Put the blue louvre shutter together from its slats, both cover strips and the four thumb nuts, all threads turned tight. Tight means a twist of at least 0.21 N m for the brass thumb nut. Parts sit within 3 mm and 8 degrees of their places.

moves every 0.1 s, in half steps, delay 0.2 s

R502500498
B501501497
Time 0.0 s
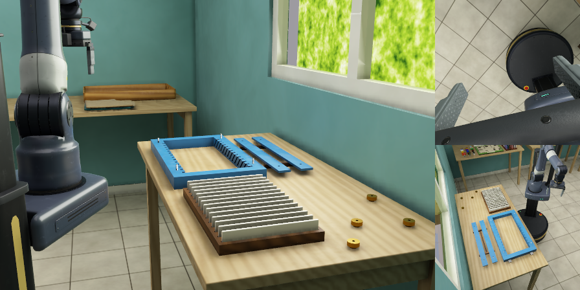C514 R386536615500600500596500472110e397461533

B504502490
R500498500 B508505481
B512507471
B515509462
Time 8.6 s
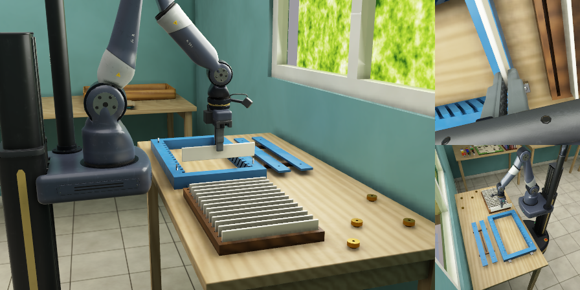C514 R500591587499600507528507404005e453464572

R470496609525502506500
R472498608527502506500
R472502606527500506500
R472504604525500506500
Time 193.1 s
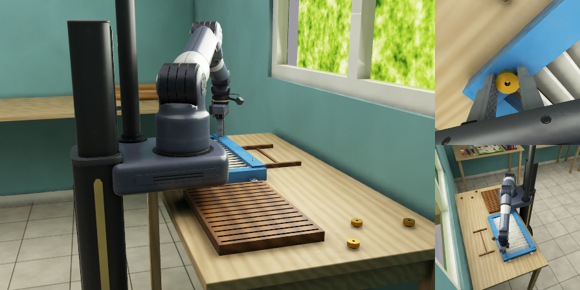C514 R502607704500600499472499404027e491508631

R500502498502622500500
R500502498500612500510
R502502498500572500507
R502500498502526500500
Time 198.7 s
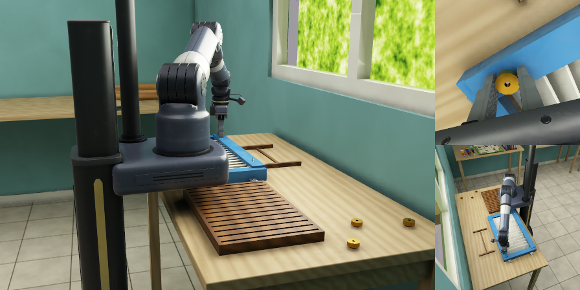C514 R502608704500600500505500400026e491508631

R500498498500620500500
R500498498500622500500
R500498498500614500510
R500498498500572500508
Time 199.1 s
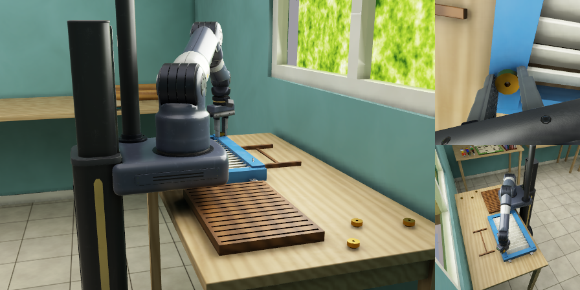C514 R502608704500600500426500433026e491508631

hold
hold
R500498498500492500500
R500498498500450500500
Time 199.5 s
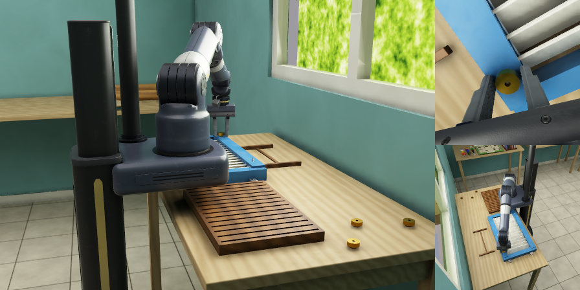C514 R502608704500600499400500493034e491508631

R500498498500404500500
R500498498500384500500
R500498498500382500500
R500498498500380500500
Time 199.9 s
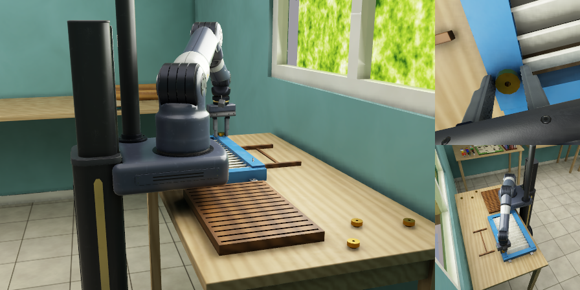C514 R502608704500600499409500458034e491508631

R500498498500380500500
R500498498500378500500
R500498496500380500500
R498498496500378500500
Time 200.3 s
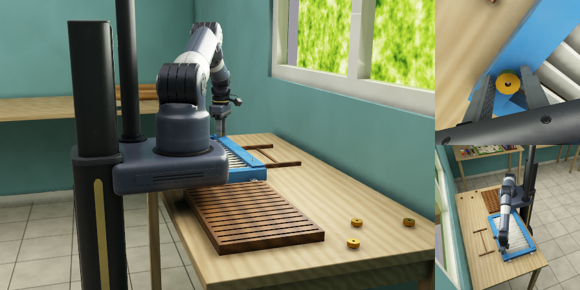C514 R502608704500600499476499403034e491508631

R500498498500380500500
R500498498500378500500
R500498498500380500500
R500498498500382500500
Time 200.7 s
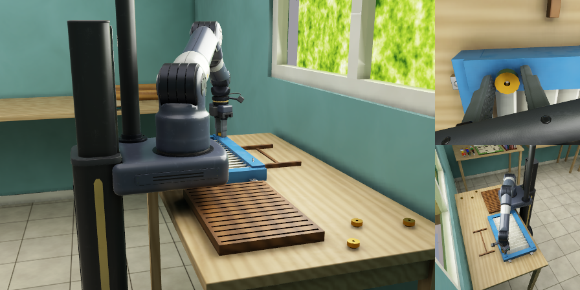C514 R502608704500600499552499414034e491508631

R500498498500382500500
R500498498500378500500
R500498498500380500500
R500498498500378500500
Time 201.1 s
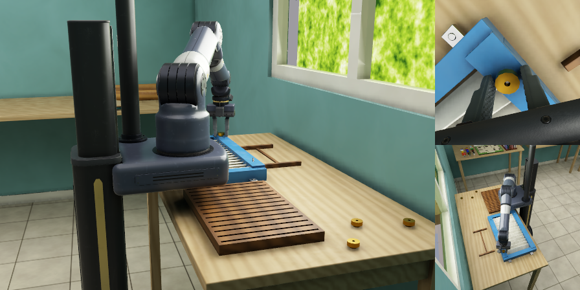C514 R502608704500600500600500498034e491507631

R500500498500378500500
R500500498500380500500
R500498498500390498483
R500498498500430498500
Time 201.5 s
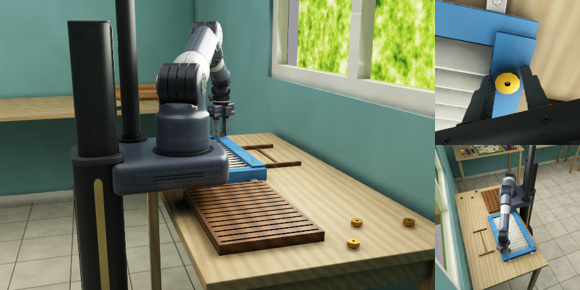C514 R502608704500600500572500570034e491508631

R500498498500474500500
hold
hold
hold
